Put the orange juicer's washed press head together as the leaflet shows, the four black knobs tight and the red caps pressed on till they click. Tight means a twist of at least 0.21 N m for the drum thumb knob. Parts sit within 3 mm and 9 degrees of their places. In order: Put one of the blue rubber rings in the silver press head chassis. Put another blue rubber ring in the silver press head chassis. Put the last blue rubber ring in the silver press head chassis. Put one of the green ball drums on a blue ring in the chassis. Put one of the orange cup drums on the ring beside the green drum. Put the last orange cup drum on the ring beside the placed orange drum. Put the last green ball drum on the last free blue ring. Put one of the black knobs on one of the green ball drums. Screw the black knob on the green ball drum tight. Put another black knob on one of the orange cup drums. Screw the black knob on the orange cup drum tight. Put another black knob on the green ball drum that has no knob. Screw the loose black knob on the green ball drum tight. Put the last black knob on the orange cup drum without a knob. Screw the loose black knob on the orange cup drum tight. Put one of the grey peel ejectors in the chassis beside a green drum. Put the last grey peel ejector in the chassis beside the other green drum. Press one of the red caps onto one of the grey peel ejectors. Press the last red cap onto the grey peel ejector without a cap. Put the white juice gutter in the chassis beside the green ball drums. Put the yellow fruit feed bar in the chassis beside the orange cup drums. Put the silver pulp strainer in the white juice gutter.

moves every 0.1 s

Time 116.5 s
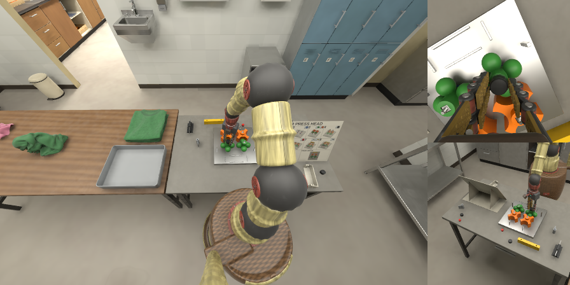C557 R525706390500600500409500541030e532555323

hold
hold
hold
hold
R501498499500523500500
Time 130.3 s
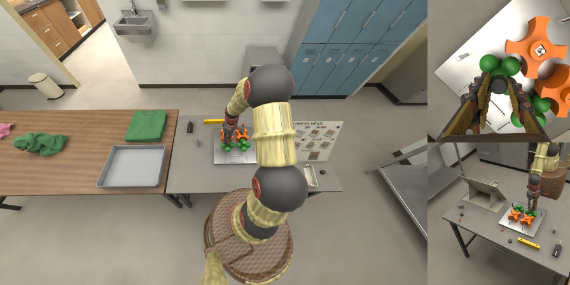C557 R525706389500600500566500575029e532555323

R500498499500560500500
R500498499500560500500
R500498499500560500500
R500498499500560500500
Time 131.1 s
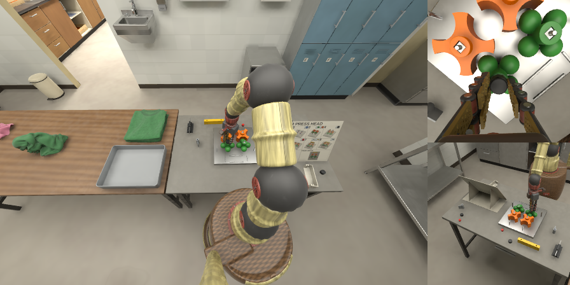C557 R526706389500600500567500426029e532555323

R501498499500560500500
R500498499500560500500
R500498499500560500500
R500498499500560500500
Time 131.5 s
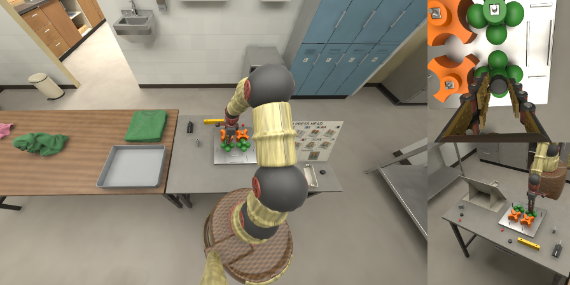C557 R525706389500600500502500400030e532555323

R500498499500561500500
R500498500500557500500
R501498500500538500500
hold
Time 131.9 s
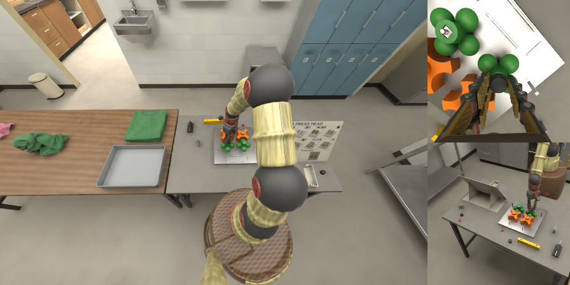C557 R525706390500600500435500424030e533555323

hold
hold
R502498498500501500515
R502498498500501500512
hold
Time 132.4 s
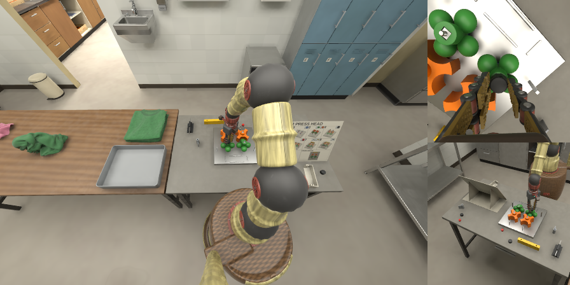C557 R525706390499600501433500426029e533555323

hold
hold
hold
hold
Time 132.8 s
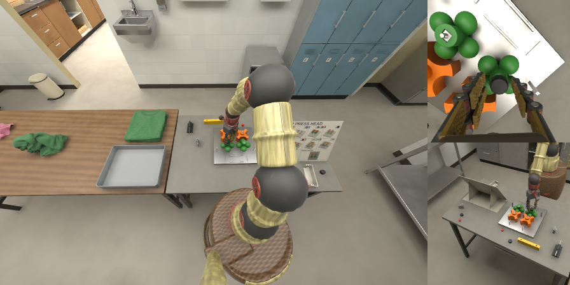C557 R526706390499600500433500426044e532555323

hold
hold
hold
hold
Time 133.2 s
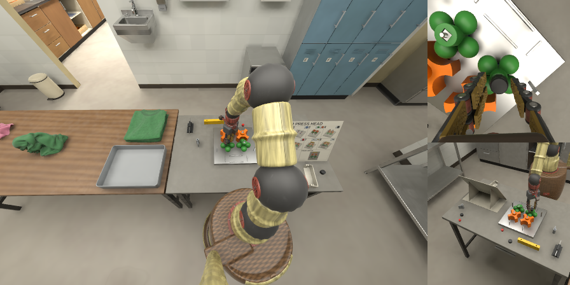C557 R526706390500600500433500426041e532555323

hold
R500490499
R500481500500498500509
R501474507500489500500
R502474514500478500500
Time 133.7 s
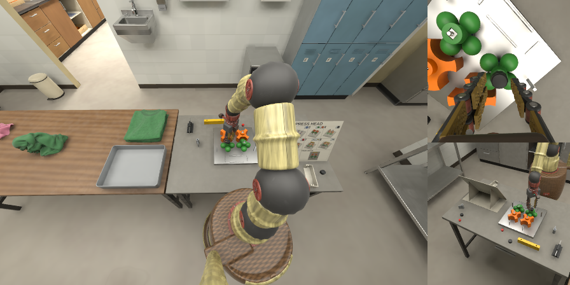C557 R526700391500600500437500423042e533552320

R504479527500469500500
R505486537500464500500
R505493543500461499500
R505497544500461500500
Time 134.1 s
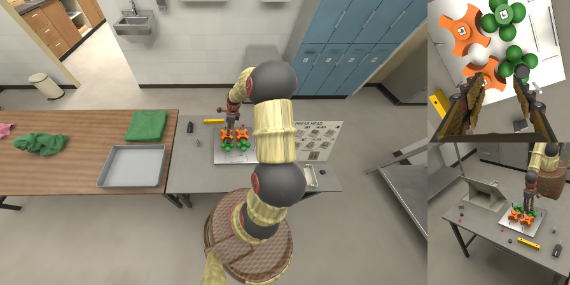C557 R527694404500600500480500402050e533555326

R506498542500461500500
R506498542501462500500
R506498542501462500500
R505498542501462500500
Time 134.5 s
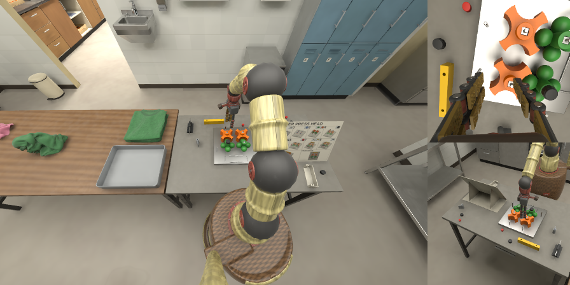C557 R530694422500600499533499406050e534563337

R505498543501461500500
R505498543501461500500
R505498543501461500500
R505499542502462500500
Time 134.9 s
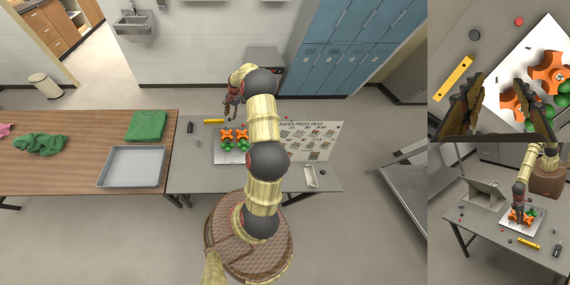C557 R532694439500600499577499437050e535573348

R505501542502462501500
R505504541501462501500
R504513538501461500500
R503522533501461500500
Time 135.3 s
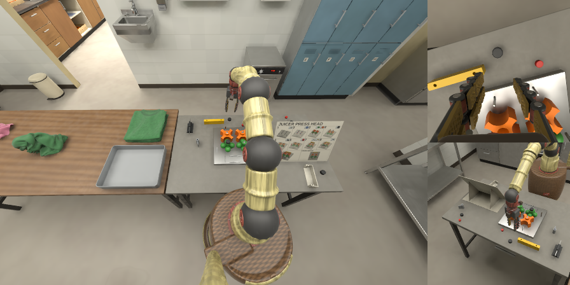C557 R534696456499600499599500485050e536587359

R502532523502461500500
R502537515502462500500
R501540505502462500500
R500538501502464500500
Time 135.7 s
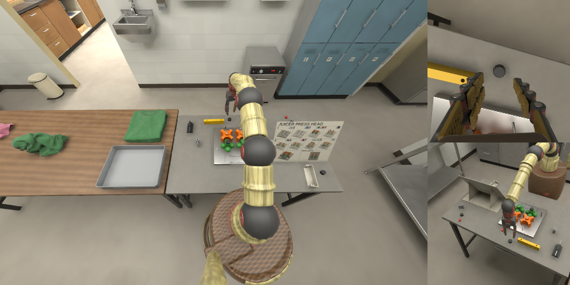C557 R535711464500600499592501539050e537602366

R499531498501471500500
R499521498501480500500
R499509498501490500500
R500502498
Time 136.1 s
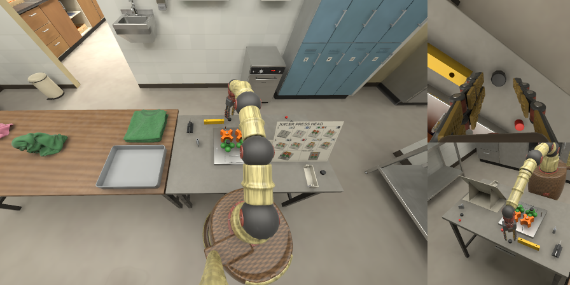C557 R535721464500600499577501564050e536608367

hold
hold
hold
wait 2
R499497498
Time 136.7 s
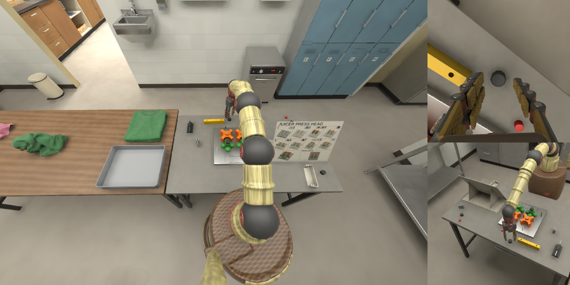C557 R535722464500600500576500565050e537608367

hold
hold
R499498498
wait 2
R500503497500489500500
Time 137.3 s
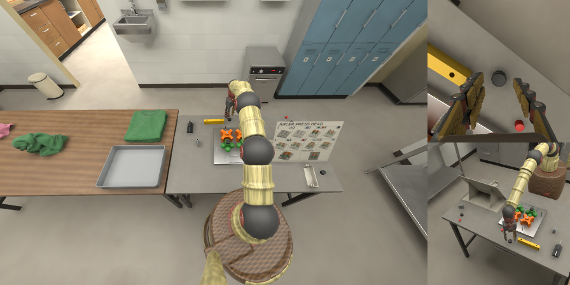C557 R535721464500600500576500565050e536608367

R501509497500479500500
R501515497500480500500
R501516498501488500470
R500514498501495500500
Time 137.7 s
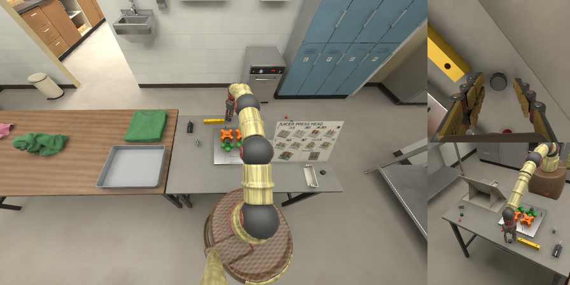C557 R535727463500600500559501581050e537611368

R500511498
R500505498
R500501498
hold
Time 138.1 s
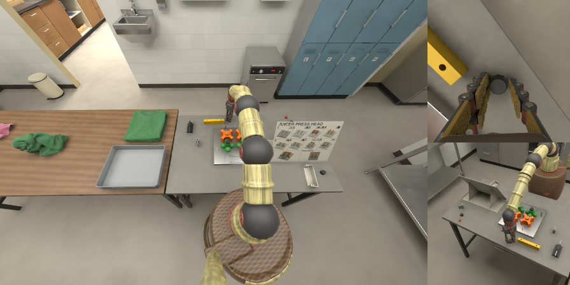C557 R535731463500600500558500582030e537613368

hold
hold
hold
hold
R499490498500498500500
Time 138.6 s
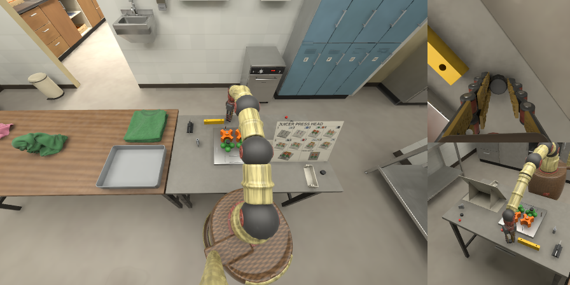C557 R535731463500600500558500582030e537613369

R499481498500495500500
R499466499500487500500
R500456497500477499500
R499447496500469500500
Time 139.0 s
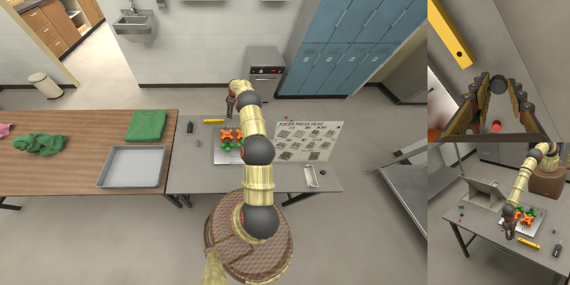C557 R535720463500600500543500590030e537605366

R498445491500466500500
R496449481500465500500
R494457469500465500500
R491472455499465500500
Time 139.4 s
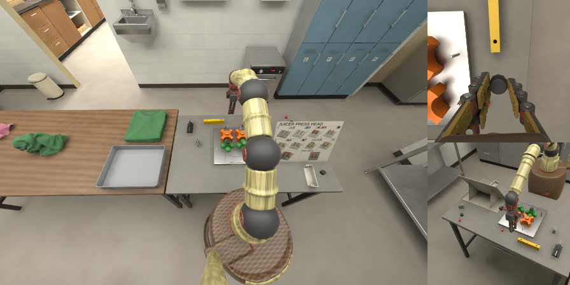C557 R534699454500600501489499599030e536588358

R489484448499465500500
R489494444499464499500
R489497444499464500500
R489499444499465500500
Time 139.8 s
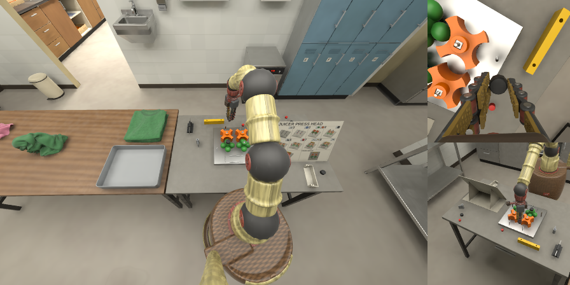C557 R529697433500600501443500582030e534571346

R489499445499466500500
R490501448499468500500
R491504455499471500500
R494507468499478500500
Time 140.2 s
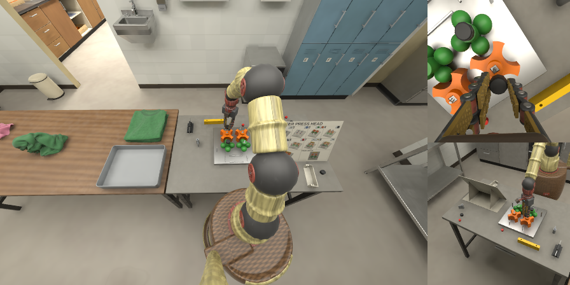C557 R526698416500600500416500554030e532561334

R496508482499486500500
R498505492500493500500
hold
hold
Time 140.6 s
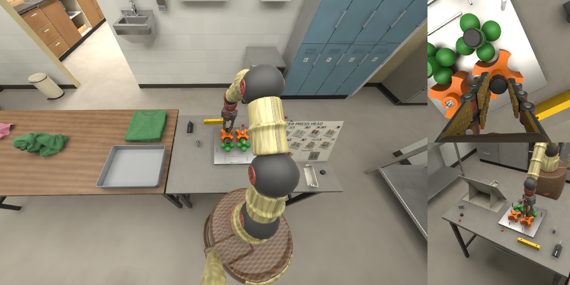C557 R525701411500600500409500542030e532561332

hold
hold
hold
R501499500
hold
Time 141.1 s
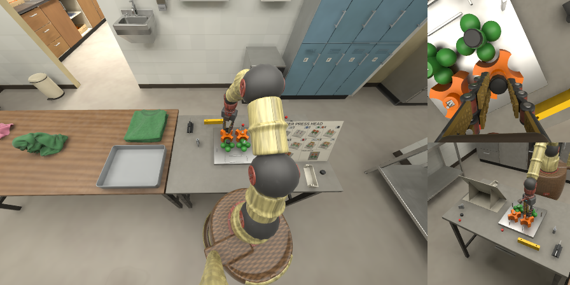C557 R525700411500600500409500542030e532561333

hold
hold
R500502499
R500506499
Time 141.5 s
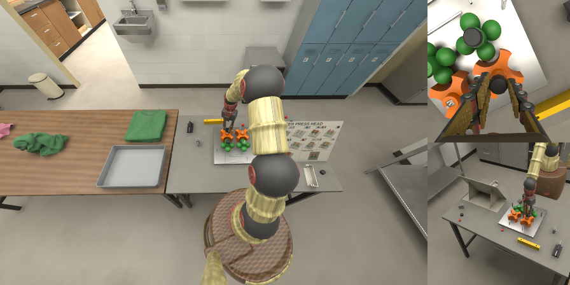C557 R525701411500600500409500542030e532561333

R500509499
R500507499
R500506498
R500504498
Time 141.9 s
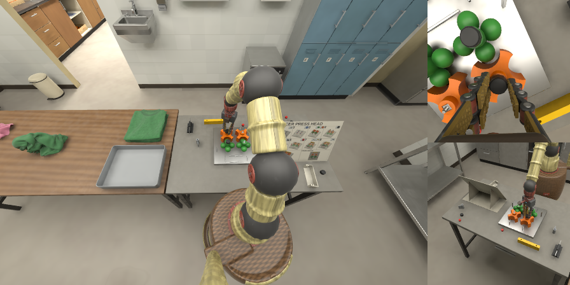C557 R525705411500600500409500542030e532563334

hold
hold
R500501499500508501500
R501501499500518501500
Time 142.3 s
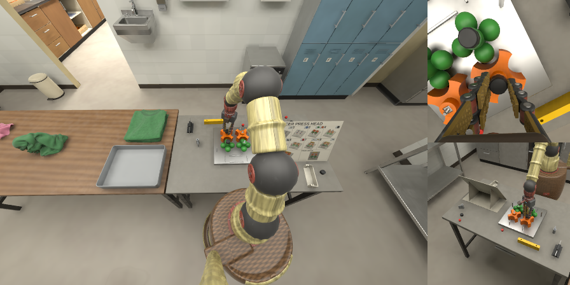C557 R525705411500600500412500548030e532563335

R501501499500535500500
R501501499500549500500
R501501499500557500500
R501501499499558500500
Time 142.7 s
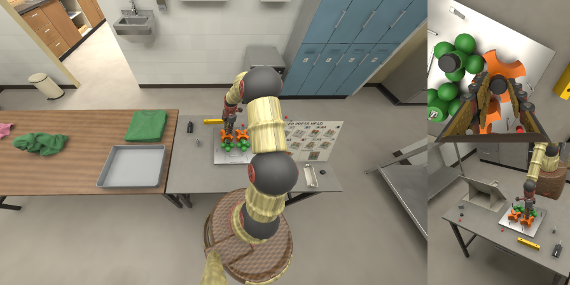C557 R525705412500600500461500592029e532563335

R501501498499558500500
R501500498500559500500
R500500498500559500500
R500500498500559500500
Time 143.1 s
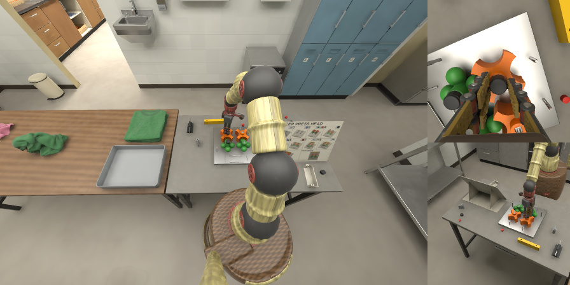C557 R525705411500600500540500592029e532563335

R500500498500559500500
R500500498500559500500
R500500498500559500500
R500500498500559500500
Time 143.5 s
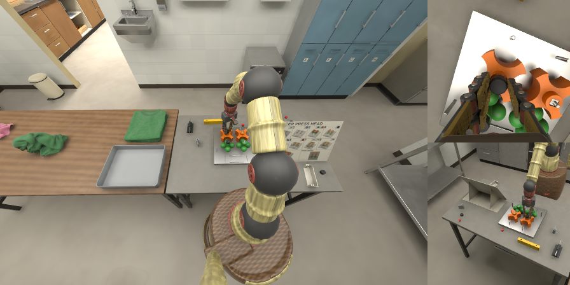C557 R525705411500600500594500534029e532563335

R500500499500559500500
R500500499500558501500
R500500499500558501500
R500500499500559500500
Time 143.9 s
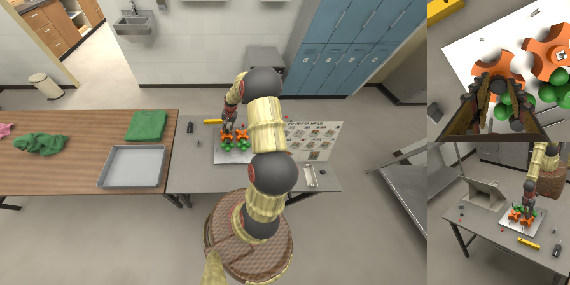C557 R525705411500600500589500455029e532563335

R500500499500559500500
R500500499500559500500
R500500499500559500500
R500500499500559500500
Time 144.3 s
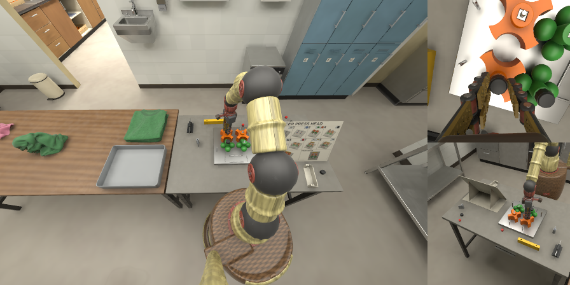C557 R525705411500600500528500404029e532563335

R500500499500559500500
R500500499500559500500
R500500499500559500500
R500500499500555500515
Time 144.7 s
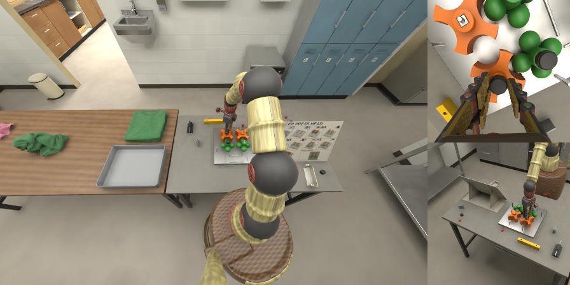C557 R525705411500600500450500414029e532563335

R500500499500536500512
R500500499500515500500
hold
hold
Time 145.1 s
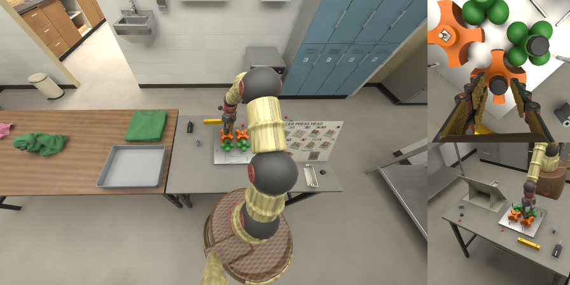C557 R525706411500600500432500427040e532564335

R501497499
R501497499500496500500
R500498499500477500500
R499498499500456500500
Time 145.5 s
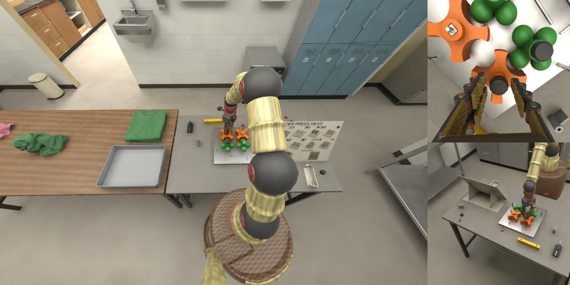C557 R525706411500600500448500414042e532563335

R500499499500443500500
R500498499500440501500
R500498499500440501500
R500498499501440500500
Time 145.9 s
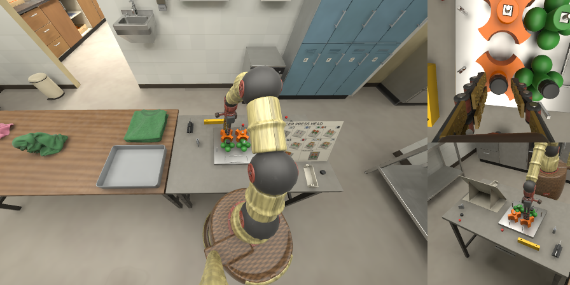C557 R525705411500600500528500404042e532563335

R500499499501440500500
R500499499500440500500
R500498499500441500500
R501498499500441500500
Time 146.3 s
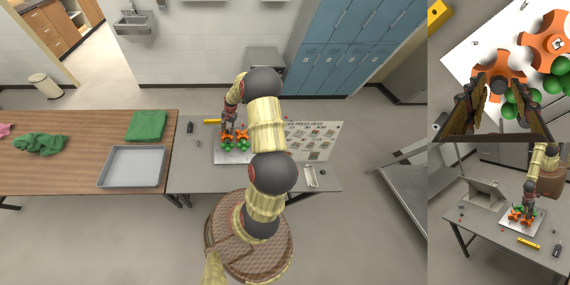C557 R525706411500600500590500457042e532563335

R500498499500440500500
R500498499500440500500
R500498499501440500500
R500499499501440500500
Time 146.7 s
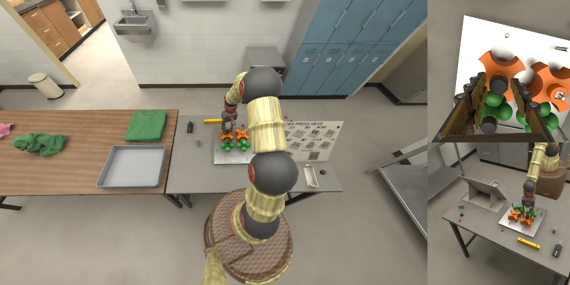C557 R525705411500600500592500538042e532563335

R500499499500440500500
R500498499500441500500
R500498499500441500500
R500498499501440500500
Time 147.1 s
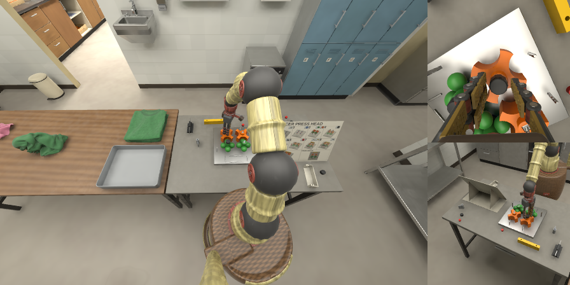C557 R525706411500600500534500594042e532563335

R500498499501440500500
R500498499500440500500
R500499498500441500500
R500499499500441500479
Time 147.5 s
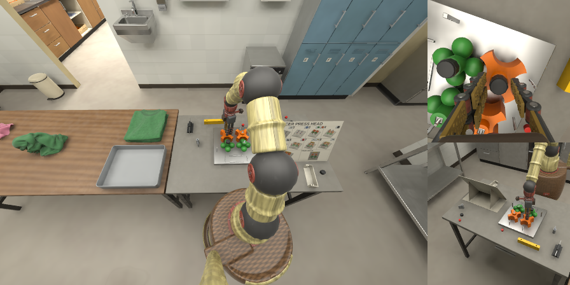C557 R525706411500600500453500588042e532564335

R500498499501440500500
R500498499501444500500
R500498498500463500500
hold
